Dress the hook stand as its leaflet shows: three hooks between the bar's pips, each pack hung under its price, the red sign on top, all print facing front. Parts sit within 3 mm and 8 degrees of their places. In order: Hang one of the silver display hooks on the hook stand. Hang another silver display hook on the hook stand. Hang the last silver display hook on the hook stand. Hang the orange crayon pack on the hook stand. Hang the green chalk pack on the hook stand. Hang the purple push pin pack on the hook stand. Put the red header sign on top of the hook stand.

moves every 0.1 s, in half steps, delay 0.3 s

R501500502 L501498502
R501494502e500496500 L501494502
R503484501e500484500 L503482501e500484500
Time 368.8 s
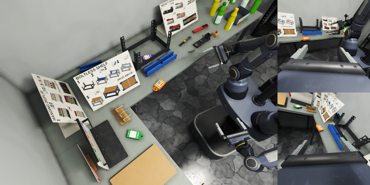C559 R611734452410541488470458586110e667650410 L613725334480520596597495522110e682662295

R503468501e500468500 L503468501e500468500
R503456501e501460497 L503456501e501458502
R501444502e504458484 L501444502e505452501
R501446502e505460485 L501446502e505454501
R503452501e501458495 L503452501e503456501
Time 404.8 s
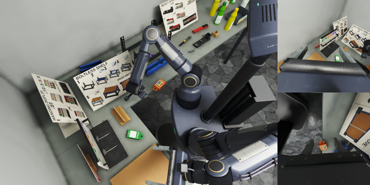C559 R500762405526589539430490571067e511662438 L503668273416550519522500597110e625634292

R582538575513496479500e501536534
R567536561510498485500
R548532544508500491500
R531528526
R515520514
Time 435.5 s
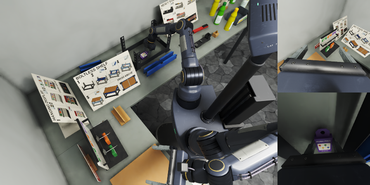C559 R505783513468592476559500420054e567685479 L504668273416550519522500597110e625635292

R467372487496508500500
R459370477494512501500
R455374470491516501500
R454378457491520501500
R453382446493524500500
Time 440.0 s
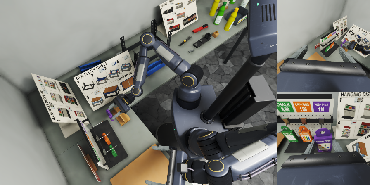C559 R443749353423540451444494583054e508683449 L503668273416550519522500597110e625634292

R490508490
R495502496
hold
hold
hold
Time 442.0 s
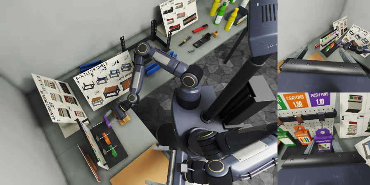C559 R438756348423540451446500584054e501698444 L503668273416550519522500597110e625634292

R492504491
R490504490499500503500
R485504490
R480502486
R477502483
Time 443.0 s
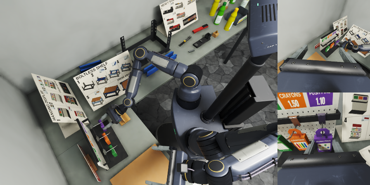C559 R429759342422538451446499584054e497701438 L503668273416550519522500597110e625634292

R497500499500500500516
R500498500
hold
hold
hold
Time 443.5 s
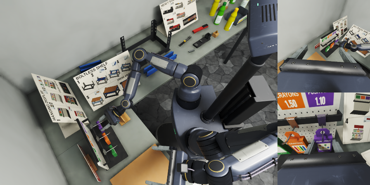C559 R427760340422538451446499584054e496702435 L503668273416550519522500597110e625634292

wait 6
R502498499500500500482
hold
hold
hold
hold
hold
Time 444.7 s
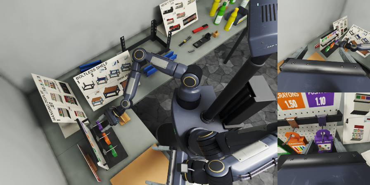C559 R427759340422539451446499584061e496702435 L503668273416550519522500597110e625634292

R503498501500500500496
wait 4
R500496500500498500500
hold
hold
hold
R502498499500500500516
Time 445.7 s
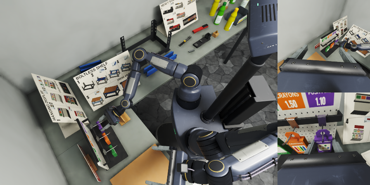C559 R427759340422539450446499584054e496702435 L503668273416550519522500597110e625634292

hold
hold
hold
hold
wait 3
R511492507 L489498504
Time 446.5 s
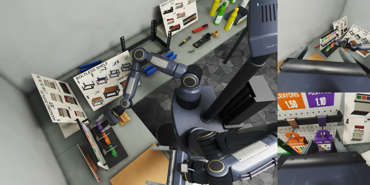C559 R427759340423539450446499584070e496701435 L503668273416550519522500597110e625634292

R524484514 L468496509500500500460
R544470528 L438494517498502501460
R560460537 L412492523497502502460
R573448546502500499500 L391492528494504501500
R581444544503500498500 L382494527492506502460
R583442540502500499500 L380498523492508502460
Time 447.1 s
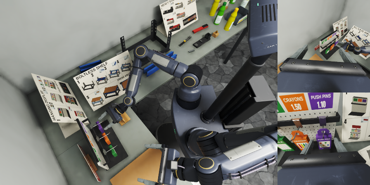C559 R433755344422539450446499584070e498698439 L494668275416550520523501597109e620631289

R580444535498500501500 L378502520489508502461
R567454528497500502500e542456533 L381506518488510503500
R554464522 L381512513488512503500
R538476513 L383522510487516501500
R523486508 L384532507487518501500
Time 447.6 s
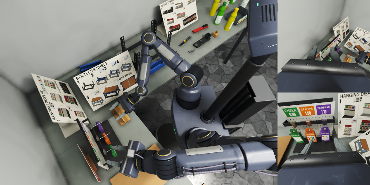C559 R453741354423540450446499584070e509683451 L463668282417552521529509595037e592624275

R512492505 L386546506486520499500
R506496503 L391556503485522497500
L399570501488524495500
L408582500493524492500
L420596502496524489500
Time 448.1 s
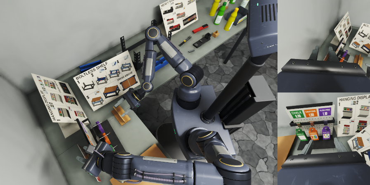C559 R460737357423539450446499584070e515677454 L432676285421555528544519588034e559632259

L434602506498522489500
L448610507502520487500
L458618508504518486500
L472622512505518485500
L484624516506516487500e442596499
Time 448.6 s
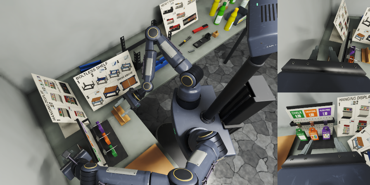C559 R460737357423539450446499584070e516677454 L410700286434563541563518575034e529652254

L496624521505514488500e455592498
L504626523506512490500
L511620526504510491500
L515614526502508492500
L516592523501506495500
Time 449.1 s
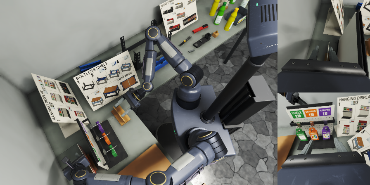C559 R460737357423539450446499584070e516677454 L404730289448568551575507566034e512676254

L513572515502504496500
L510546510
L506530506500502500500
L504514502
L503506501
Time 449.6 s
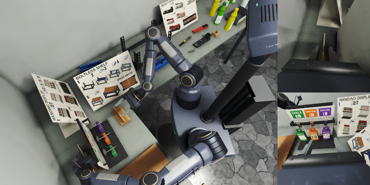C559 R460737357423539450446499584070e516677454 L407758295457570557580500561034e507691254

hold
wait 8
L502504499
L501514497
L501528497
L501536497500498500500
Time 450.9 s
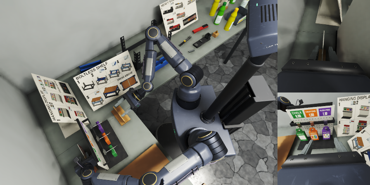C559 R460737357423539450446499584070e516677454 L407761296457570557580500560034e506694254

L502536499
L503530501500500500466
L503518501
L502506499
hold
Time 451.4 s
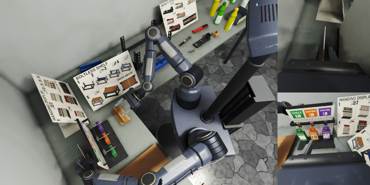C559 R460737357423539450446499584070e516677454 L407769295456570557580500561034e506699255

hold
hold
hold
hold
hold
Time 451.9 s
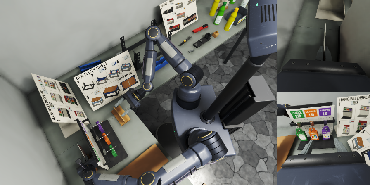C559 R460737357423539450446499584070e516677454 L407771295457570557580500560006e505701255

L503486501
L503468501
L500440500
L495416499
L491400501500504500500e502458511
L489394502e499462514
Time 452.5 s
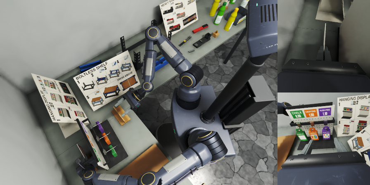C559 R460737357423539450446499584070e516677454 L407767295457570557580500560002e505699255

L491392505500504500500
L494386510501504502500
L498386513
L501386513500504500500
L506390518
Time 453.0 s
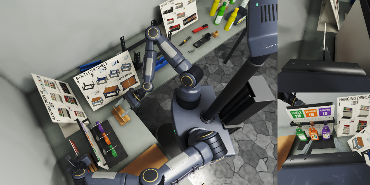C559 R460737357423539450446499584070e516677454 L404741296458570558581500558002e506687257

L510392525500504500500
L519396537
L528406549500504500500
L542432561
L549462564e535452489
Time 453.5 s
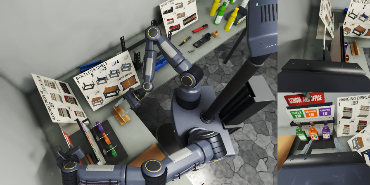C559 R460737357423539450446499584070e516677454 L405715300460570559583500556002e507674264

L548490560500502500500e532464484
L538508545e522478490
L523516528
L512518514
L506512503
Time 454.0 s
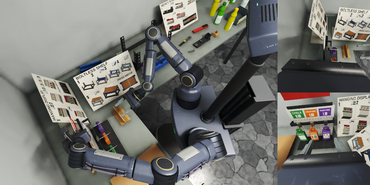C559 R460737357423539450446499584070e516677454 L415701316461570560584500554002e515661264

hold
hold
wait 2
L502500499
hold
hold
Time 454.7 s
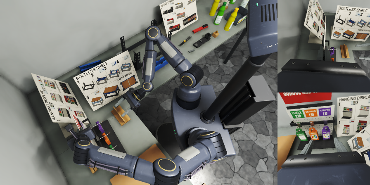C559 R460737357423539450446499584070e516677454 L417704318461570560584500554002e516659263

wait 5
L503500501
L502504499
L502508499502500499500
L502510499
L502510499
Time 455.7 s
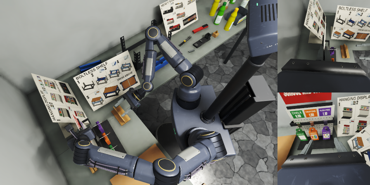C559 R460737357423539450446499584070e516677454 L417705318461570560584500554002e516659263

L502510499
L502510499
L503510501
L503512501
L503510498
